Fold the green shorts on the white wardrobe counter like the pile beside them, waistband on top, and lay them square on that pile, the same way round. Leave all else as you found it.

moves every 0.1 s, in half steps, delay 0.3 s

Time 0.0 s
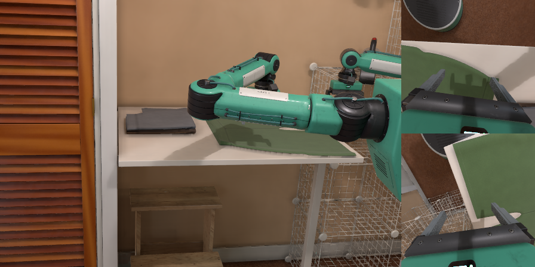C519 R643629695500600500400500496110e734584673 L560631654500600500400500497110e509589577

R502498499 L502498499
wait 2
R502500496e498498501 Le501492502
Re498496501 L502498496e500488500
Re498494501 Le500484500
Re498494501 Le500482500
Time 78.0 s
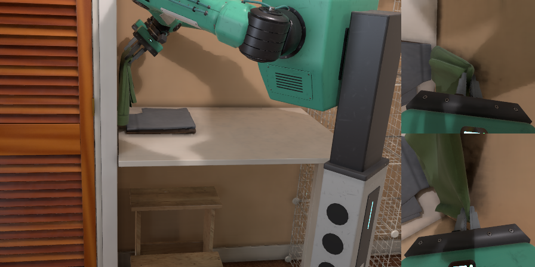C519 R427588741430571488430429488008e554552715 L436588689431571488430430487009e465517607

R506520499501498502500 L503520498
R508520498 L506522499
R510522497500500500500 L506522499
R510522497 L508522498
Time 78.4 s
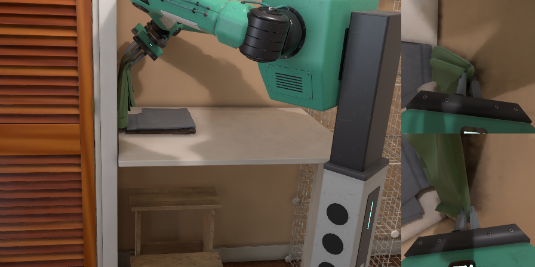C519 R427592741430571488431429487008e554554715 L436592689430570488431429488009e465520608

R515520498 L512520497
R521518499 L516518500
R523518500 L520518502
R523516500 L522518501
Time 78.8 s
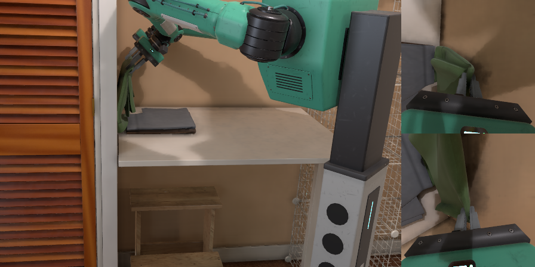C519 R428597741430571487430429487008e555557716 L438598689430570488431429488009e465523609

R521514499e507506508 L521516499
R519512500 L518512499
R513504499 L513508499
R511502498 L508504498500498500500
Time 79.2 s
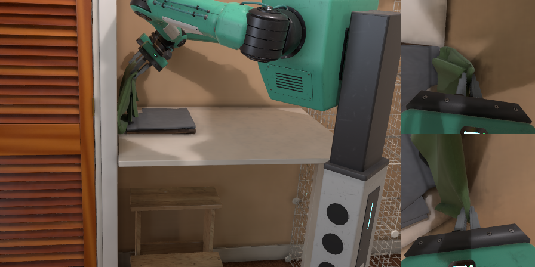C519 R433602742431571488430429487008e560560719 L442602690430570488431429488009e466526611

L505500497
R504498495
hold
R502496496 L501498497
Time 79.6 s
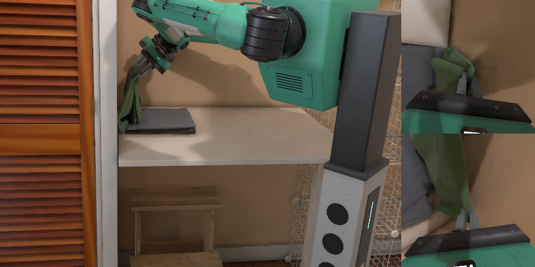C519 R434603743430571488430429487008e562561721 L444603690430570487431429487009e467527612

hold
hold
hold
hold
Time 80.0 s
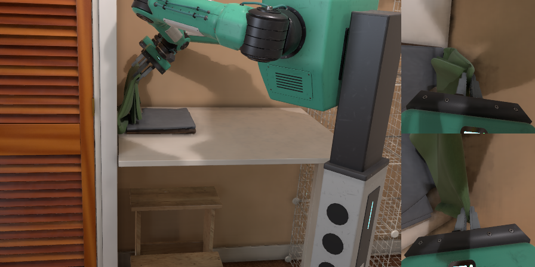C519 R434603742430571487430429487008e563561721 L444603690430570487431429487009e467527612

hold
hold
hold
hold
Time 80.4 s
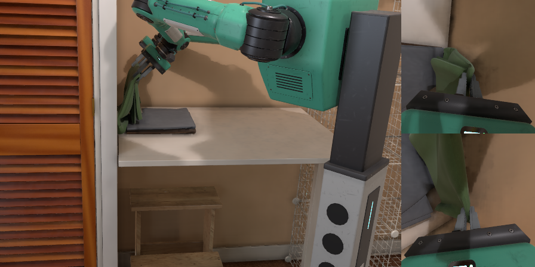C519 R434603742430571487430429487008e563561721 L444603690430570487431429487009e467527612

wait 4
R502500496 L502500496e505500504
R503504498 L502504496
R505508497 L503510498
R508510498 L506514499
R511514498 L509516499499502498500
R513516499 L513516499
R516512500 L516512500
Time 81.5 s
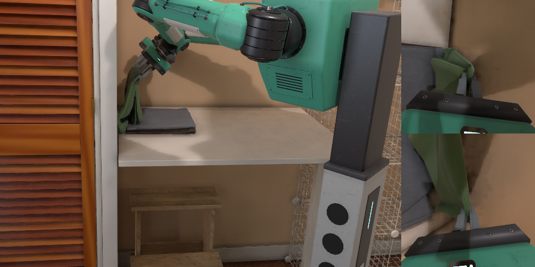C519 R435605742430571487430429487008e563563721 L444605690430570487431429487009e468528613

R522506501 L521508499502500499500
R527500503 L526504501
R532500502501500497500 L532502502
R534500503 L534502503499500498500
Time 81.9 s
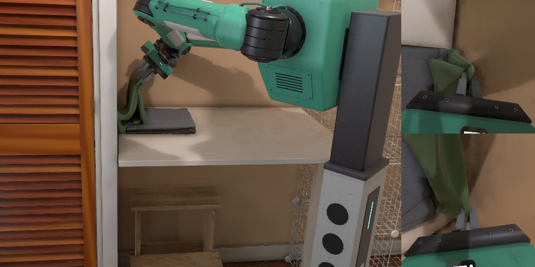C519 R438608743430571488430429487008e566565723 L447609691431571488430430488009e468530614

R534502503 L533502501
R534502503499500498500 L532502502501500497500
R532500502 L532502502e513502513
R531500500501500497500 L531502500501500497500
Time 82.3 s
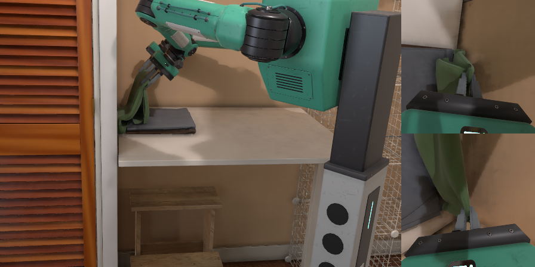C519 R444609744431572488430430487008e573566727 L453610692432572488429430488009e470531616

R533502501 L532502502
R532502502501500497500 L532502502501500497500
R529502501e515496510 L529502501
R525500499 L523502500
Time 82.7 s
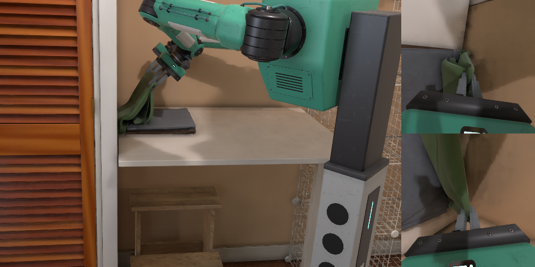C519 R450610745433573488428431487008e580567730 L460611693433573488428432488009e472531618

R521500499502500499500 L521500499499500498500
R516500500 L515498498
R511498498 L508498498502500499500
R505498497499500498500
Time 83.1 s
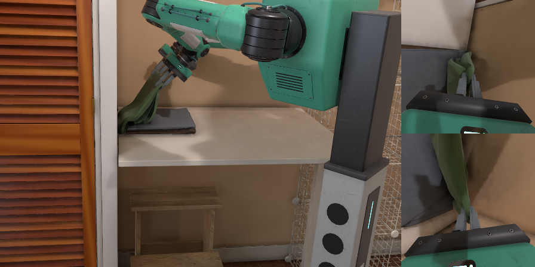C519 R456611746433574488428432487008e585567733 L466612694434574488427433488009e474532620

L501498497
hold
R501496497
hold
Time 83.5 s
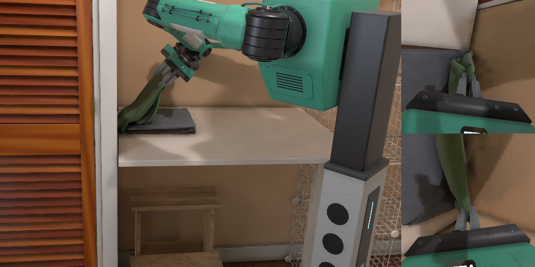C519 R458611746434574488427433487008e586567733 L467612694434575489427433487009e474532620

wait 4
R505498497 L504498495
R508500498 L507502496
R513504499 L512504497
R516506500 L516506500
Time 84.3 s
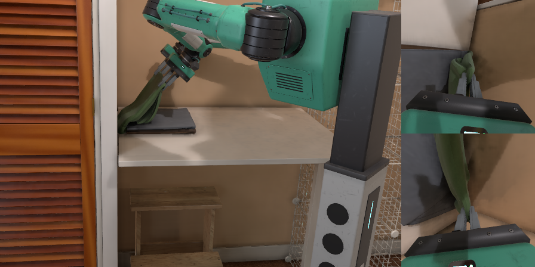C519 R458612746434574488427433487008e586567733 L467612694434575489427433487009e474532620

R521510499 L521510499
R523512500502500499500 L523514500500498500500
R527516503 L528518500
R529518501 L529520501501500497500
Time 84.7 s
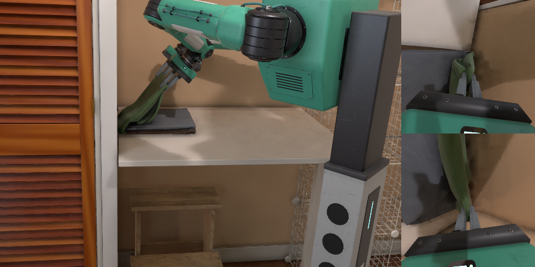C519 R461613747434574488427433487008e590568734 L470614694434575489427433487009e475533622

R529522501 L529522501
R526520501 L528522500
R528522500501500497500 L528524500e518520515
R529524501 L526524501e522516517
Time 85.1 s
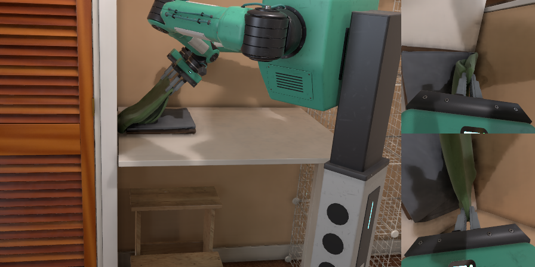C519 R467618748435575488426434486008e595570735 L476619696435575488426434487009e478537624

R527526503 L527526503501500497500
R527528503 L529528501
R526530501501500497500 L525530499
R524526502 L523528500
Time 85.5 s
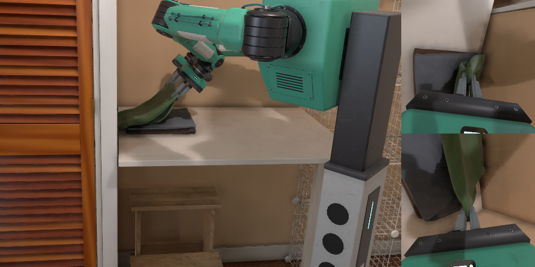C519 R473624749436576489426435486008e600572736 L482625696436576488425435487009e482540627

R523528500 L522528501
R521526499 L522526501
R518522499 L519524500
R516520500 L518522499
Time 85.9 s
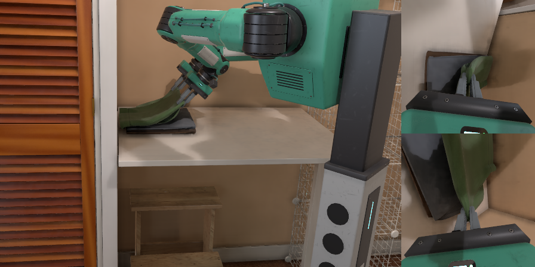C519 R478630750437576489425436486008e604575735 L487631697436576488425435487009e485546629

R513518499 L512520497
R511514498 L511514498
R508510498 L508510498e504526500
R506504499 L505506497e501528497
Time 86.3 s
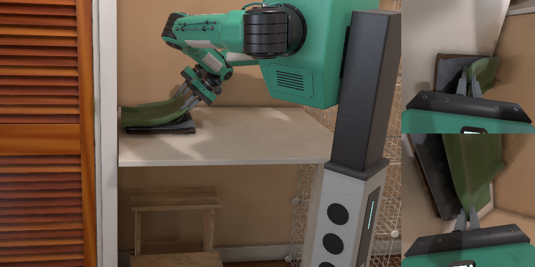C519 R481636750436576489425435486008e606577735 L491637698436576488425435487009e488550631

R503500498 Le497518495
Re492494502
hold
hold
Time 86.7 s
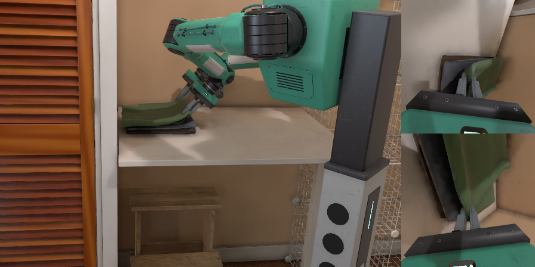C519 R483638751436576489425435486008e607578735 L492639698436576488425435487009e488554630

hold
hold
R501498497
hold
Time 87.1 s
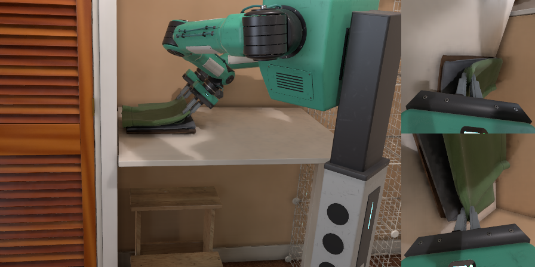C519 R483638751436576489425435486008e607577735 L492639698436576489425435487009e488554630

R500498496 L501498497
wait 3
R502498499
R503498498499500503500 L503500498499500503500
R507500496498500508500 L506502499500500507500
R511502498497500511500 L511502498499500510500
R511502498498502513500 L511502498498500513500
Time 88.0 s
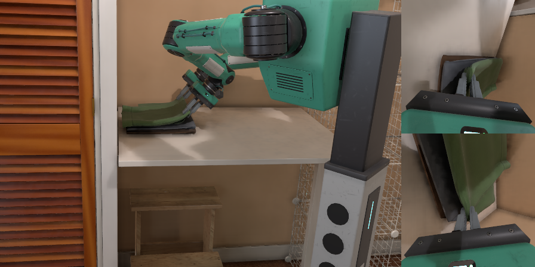C519 R482639751436576489425435486008e607578735 L492639698436576488425435487009e489555631

R511504498498502513500 L508504498498500513500
R511504498497500514500 L511504498498500513500
R511504498497500514500 L511504498498498513500e529526510
R511504498498500513500 L511504498498500513500e525530506
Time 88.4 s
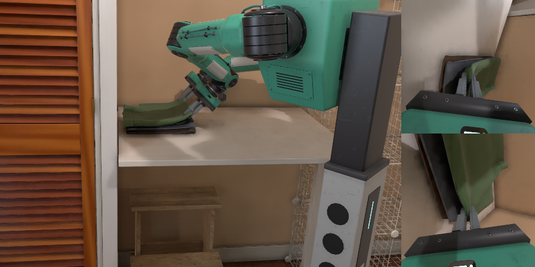C519 R484640751430571488430429488008e612581735 L494640698430570488431429488009e494557633

R509502499500500512500 L508504498498500513500e525526506
R508500498499500510500 L507502496499500510500e519518505
R505498497 L506500499499500505500
hold
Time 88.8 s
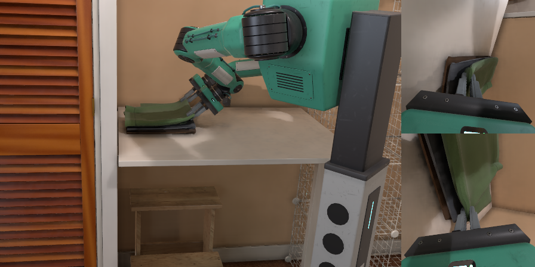C519 R486641751424563486438423489008e617585733 L496642699424564486438423488008e498561635

hold
R501496497
hold
hold
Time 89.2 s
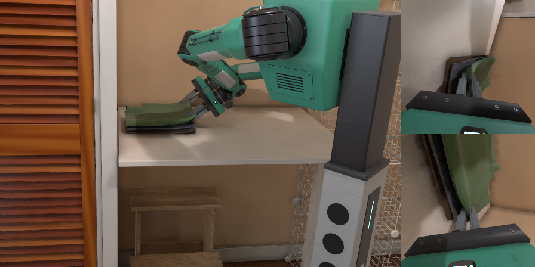C519 R487642751422561486440420490008e618586732 L497642699422561485440420489008e500562635

R501496497500500500526 L502498496500500500525
hold
hold
hold
hold
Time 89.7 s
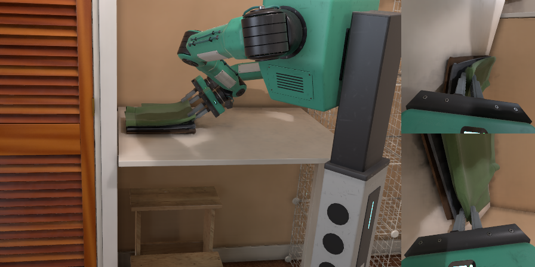C519 R487642751422561486440421490034e618586732 L497642699422561485440420489033e500562635

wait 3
R503498498
R506498499 L505498497502500499500
R511496498501500497500 L511498498501500497500
R516494500501500495500 L516496500501500495500
R522494501501500495500 L523494500501500495500
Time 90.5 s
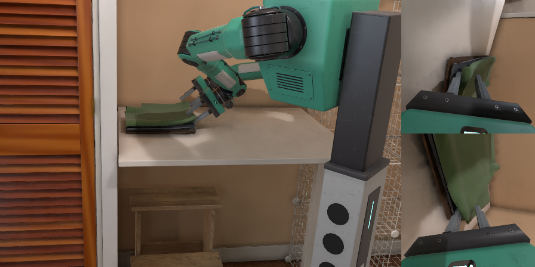C519 R488642751422561486440421490034e618586732 L497642699422561486440421489033e500563635

R526494501502500492500 L526492501503500493500
R528492500502500492500 L529492501502500492500
R526488501502500492500 L526488501502500492500
R526486501501498490500 L523488500501500490500
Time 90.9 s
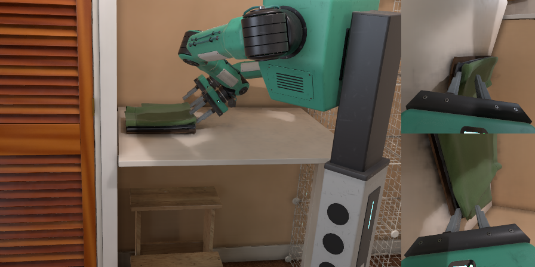C519 R492641752425564487437424489034e621584734 L502642699425564486437423488033e501562636

R523484500503498489500 L522486501502500487500
R521482499503500486500 L521484499503500486500
R521480499504500484500 L521480499504500484500
R521476499503500482500 L520476498503500482500
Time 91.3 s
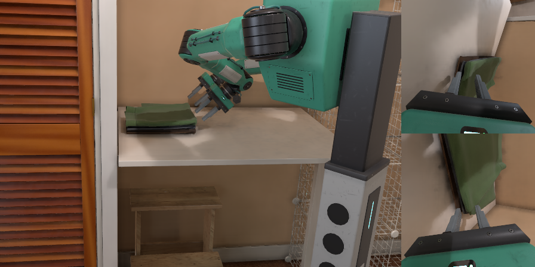C519 R498639753430571487431429487034e625580736 L508639700431571487430430487033e500561636

R520474498502500480500 L520472498503500482500
R516470500503500482500e490468511 L516472500504500484500
R512470497502500485500 L513474499502500485500
R511474498503500489500 L511478498502500487500
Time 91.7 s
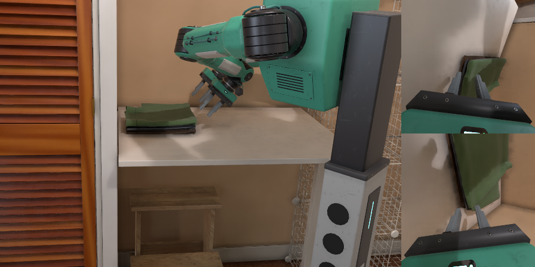C519 R502634753441580489422440486034e625574738 L512634701441580489421440485033e496558634

R507484496502500492500 L507484496502500492500
R505488497501500495500 L505488497
L502494496501500497500
R501496497
